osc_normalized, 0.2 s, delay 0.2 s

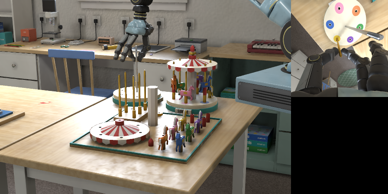R 933 -56 191, 2 11 -99, 17 98 11, 6, tips 0 -15 176, 30 96 176, 0 14 178, -30 95 176. Base. Camera -646 1410 575, 70 -67 -26, -70 -72 -1

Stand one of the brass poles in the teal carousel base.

[0.000, 0.003, -0.199, 0.046, 0.008, 0.000, 0.76, 0.000, -0.034, 0.000, 0.000, 0.085, -0.048, 0.000, 0.028, 0.002, 0.000, 0.086, -0.044, 0.000, 0.000, 0.000]
